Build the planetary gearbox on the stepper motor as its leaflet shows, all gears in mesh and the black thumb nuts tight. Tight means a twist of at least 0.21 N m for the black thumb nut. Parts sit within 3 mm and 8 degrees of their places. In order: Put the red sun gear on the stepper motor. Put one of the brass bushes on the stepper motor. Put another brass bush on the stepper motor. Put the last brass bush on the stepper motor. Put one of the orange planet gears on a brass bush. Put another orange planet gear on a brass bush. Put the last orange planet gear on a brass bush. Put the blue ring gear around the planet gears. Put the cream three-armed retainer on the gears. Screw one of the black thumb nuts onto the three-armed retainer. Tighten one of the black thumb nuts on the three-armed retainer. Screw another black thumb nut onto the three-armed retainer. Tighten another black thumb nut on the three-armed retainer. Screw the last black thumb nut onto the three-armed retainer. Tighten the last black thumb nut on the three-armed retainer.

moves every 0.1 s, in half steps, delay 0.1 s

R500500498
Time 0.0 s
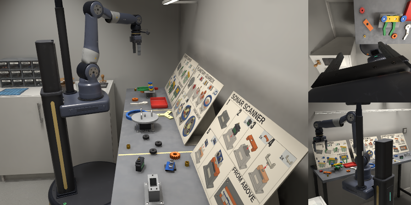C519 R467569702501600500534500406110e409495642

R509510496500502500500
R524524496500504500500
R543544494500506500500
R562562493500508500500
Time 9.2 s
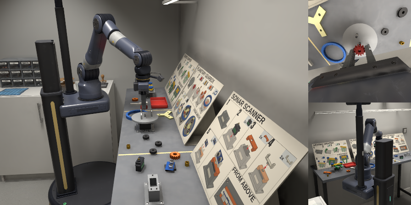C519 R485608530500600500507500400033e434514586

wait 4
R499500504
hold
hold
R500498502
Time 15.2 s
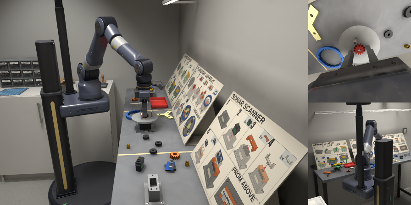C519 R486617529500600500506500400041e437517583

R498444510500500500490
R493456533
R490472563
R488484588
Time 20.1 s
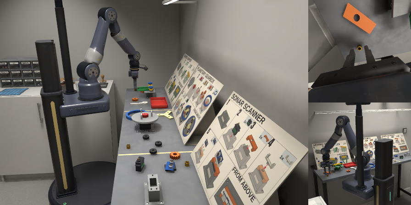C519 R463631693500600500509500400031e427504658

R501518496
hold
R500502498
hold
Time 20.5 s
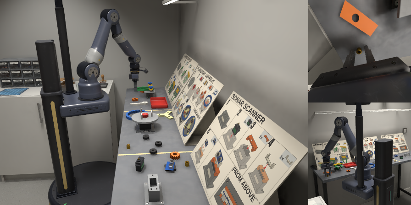C519 R463635692500600500509500400028e429506660

R500498500500500500477
hold
hold
hold
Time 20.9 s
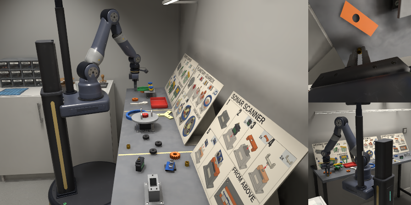C519 R463635692500600500509500400015e429506660

hold
hold
R501478496
R501452494
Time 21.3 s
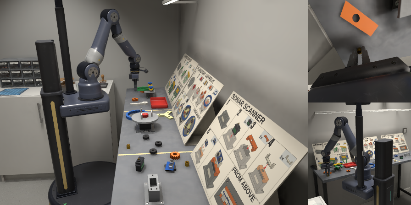C519 R463635692500600500509500400014e429506660

R502426484
R503412472
R509410451
R513424433
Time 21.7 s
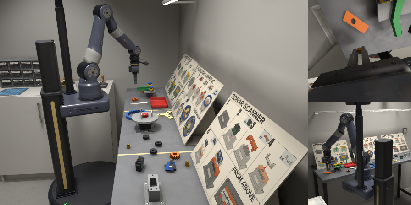C519 R464616686500600501509501400014e418498647

R516440415498502500500
R518456406
R520470398
R519482395
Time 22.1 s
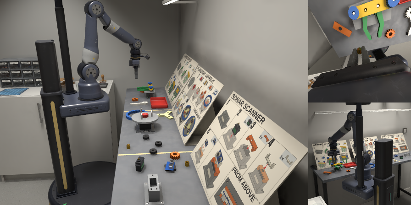C519 R468606669500600501508501400014e411495638

R521490396
R521496396500500500500
R521500392
R521502394498502500500
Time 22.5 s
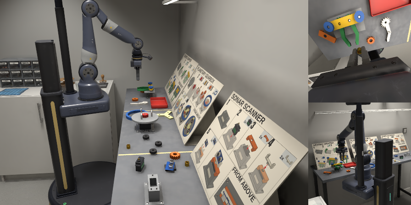C519 R473604644500600501508501400014e407494631

R521502392
R521502392
R521500394
R521500394
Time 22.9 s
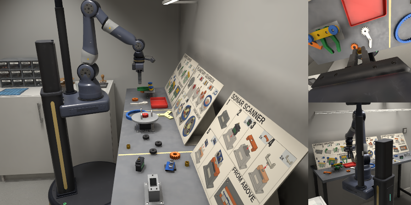C519 R477604621500600501507501400014e410494627

R521502392
R523502394
R523502392500502500500
R521502394
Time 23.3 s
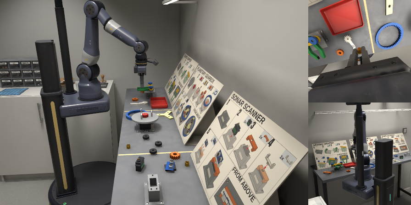C519 R482604598500600501507501400014e417496621

R521502394
R523502392
R523502394
R521502392
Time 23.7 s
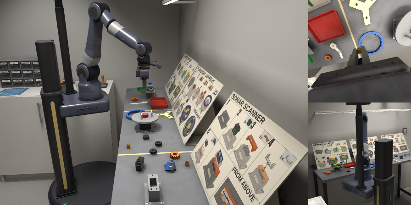C519 R486604578500600501506501400014e423499614

R521502392
R521500394
R521500394
R521502396
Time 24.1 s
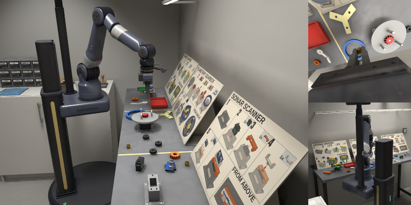C519 R490604555500600501507501400014e431505602

R520504400498502500500
R518508406
R514516431
R508522459
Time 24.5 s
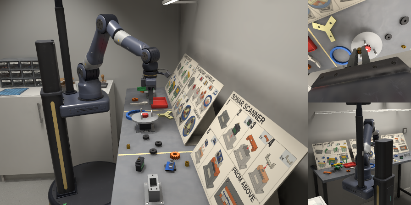C519 R494606533500600500506500400014e437514589

R503518482
R500510494
R500504502
hold
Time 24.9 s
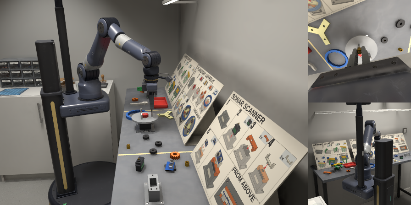C519 R495609529500600500506500400014e440518584

hold
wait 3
R499498504
hold
hold
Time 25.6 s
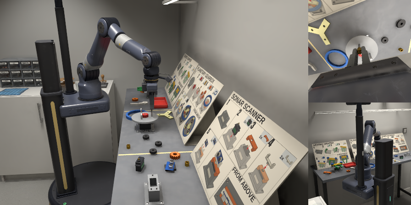C519 R495609530500600500506500400014e440518585

R498500501
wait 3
R500500502
R500504502
R498510501
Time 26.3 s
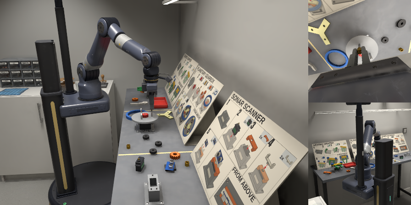C519 R495609530500600500506500400014e440518585

R498510501
R500510500
R500510500
R500510500
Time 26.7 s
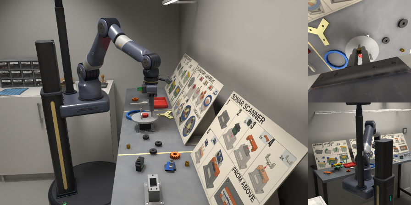C519 R495612530500600500506500400014e440519584

R498510501
R498510501
R498510501
R500512500
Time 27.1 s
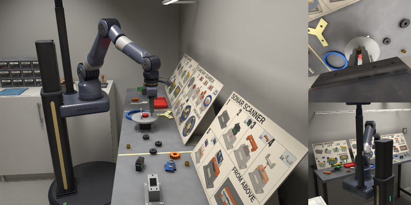C519 R495615530500600500506500400014e441519584

R500512500
R498510500
R498510500
R498510500
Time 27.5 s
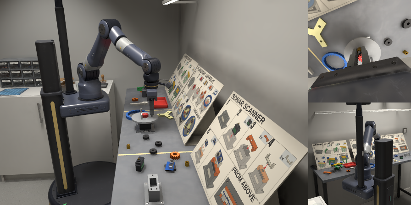C519 R495617530500600500506500400014e441520583

R498510500
R498510500500500500500
R500508500
R498504500
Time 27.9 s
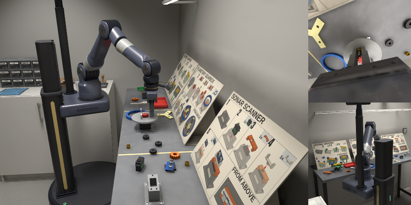C519 R495619530500600500506500400014e442521582

hold
hold
R500500500
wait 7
R500498500500500500510
R500498502500500500509
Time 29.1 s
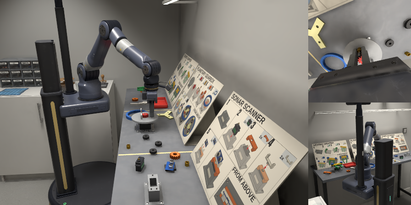C519 R495619530500600500506500400014e442521582

hold
R498500501
R498496500
R500484500
R500466502
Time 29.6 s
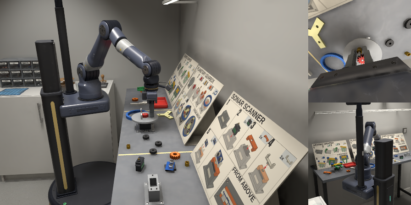C519 R495619530500600500506500400023e442521582

R500448502
R498438501500500500509
R498450501
R500466500
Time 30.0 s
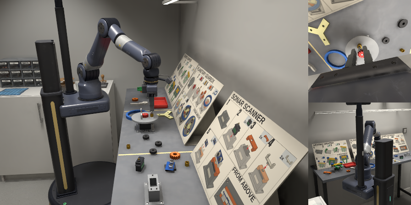C519 R495610530500600500506500400023e440518585

R500484502
R500490502
hold
hold
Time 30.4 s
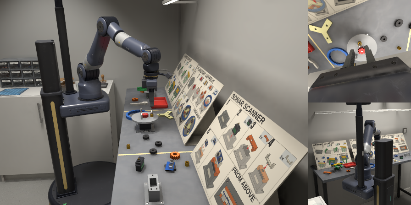C519 R495605530500600500506500400032e439517585

hold
B499498500
B498493500
B496486500
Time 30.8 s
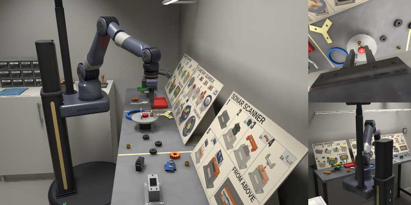C519 R495605529500600500506500400032e439517585

B494478500
B491471500
B489464501
B488458501
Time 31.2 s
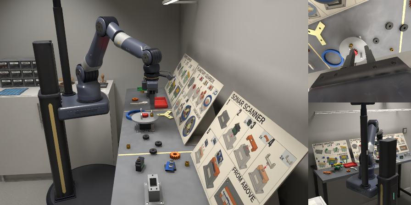C519 R496605519500600500506500400032e439517576

B487452500
R500498500 B484446500
B483443501
B482438501
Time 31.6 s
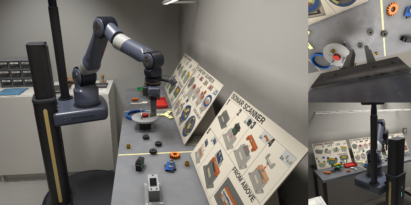C519 R497605496500600500506500400032e441517555

B481435501
B480434500
B480431500
B481432501
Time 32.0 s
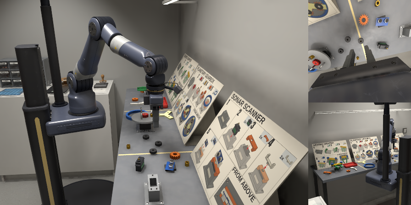C519 R499605467500600501506501400032e443517526

B480431501
B480433501
B481435501
B482439501
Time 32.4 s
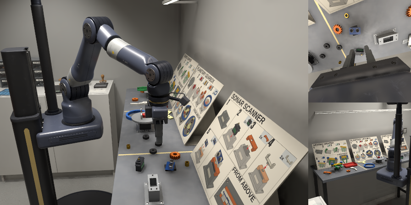C519 R502605436500600501506501400032e445517495

B483441500
B484446500
B486451500
B488457501
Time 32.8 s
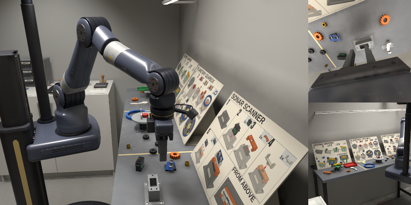C519 R504605411500600501506501400032e447517469

B489464501
B491471500
B493478500
B496484500
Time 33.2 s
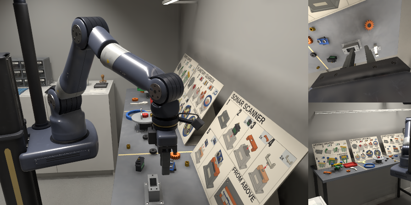C519 R505604396500600501506501400032e448517452

B498492500
hold
hold
hold
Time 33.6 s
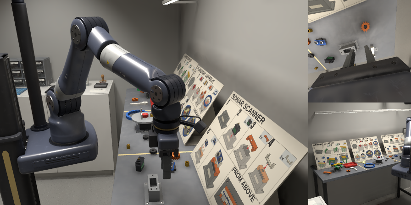C519 R505604393500600500507501400032e449517448

hold
R507504520
R515508545
R526514569
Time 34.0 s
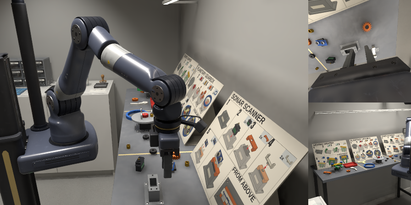C519 R507605396500600501507501400032e449517449

R534518585498498500500
R538520594
R537522596
R535526596
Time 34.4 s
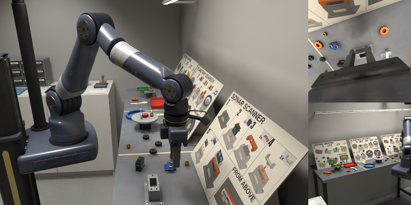C519 R514609414500600499507499400032e452514457

R536526594500498500500
R538530594
R536536594
R532546585
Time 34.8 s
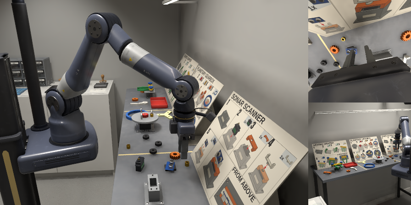C519 R523616435500600499508499400032e456514465

R527552573
R517550546
R507544522
R500528506
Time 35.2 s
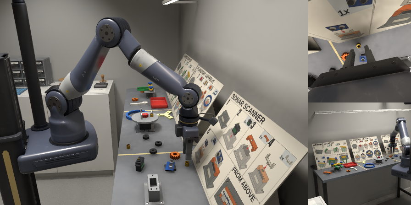C519 R528627448500600499508499400032e463517470

R500512502500498498500
R500504500
hold
hold
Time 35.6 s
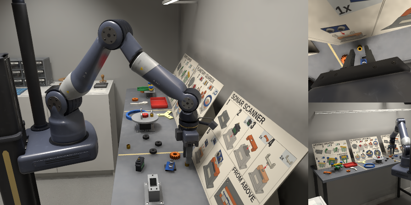C519 R528630448500600500509500400032e465519470

R498498500
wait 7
R498512500
R498524500500500500491
R498524500
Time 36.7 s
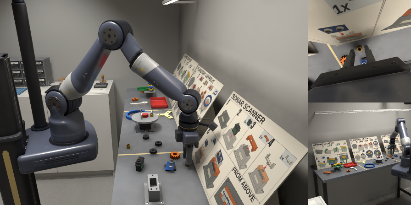C519 R528633448500600500509500400027e466520469

R498516500
R498508500
hold
hold
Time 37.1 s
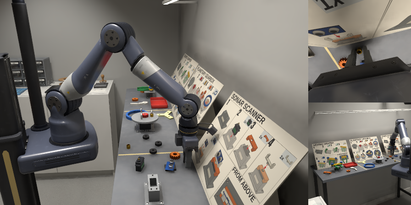C519 R528635448500600500509500400023e467521469

R498498500500500500477
hold
hold
hold
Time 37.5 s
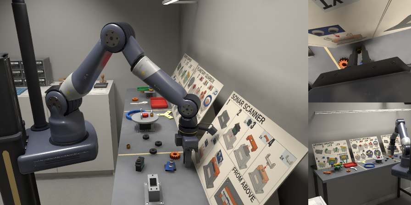C519 R528635448500600500509500400015e467521469

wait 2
R500476502
R497450503500498500500
R490422514500492500500
R483406527500486500500
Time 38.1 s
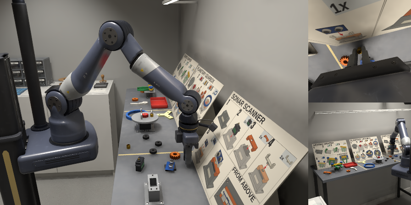C519 R528630448500600500510500400015e465519470

R472410544500480500500
R462424560501476502500
R452440576501474502500
R447456586500474500500
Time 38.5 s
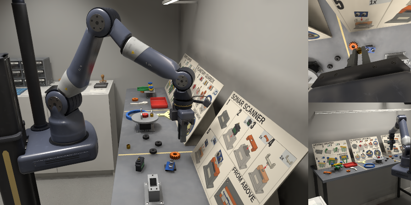C519 R522611457500600500524500403015e453508477

R444472591500474500500
R441484592502474500500
R442492590502474500500
R441496594502474500500
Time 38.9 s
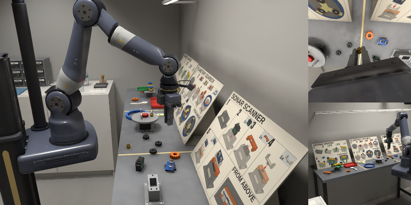C519 R511605477500600499542499409015e440500486

R443500595501474502500
R443500593500474502500
R443500593500474500500
R441500592502476500500
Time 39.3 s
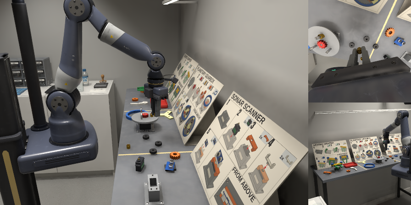C519 R498604497500600499559499420015e430497493

R443502593502476500500
R447506586502480500500
R458514568502486500500
R475522543502492500500
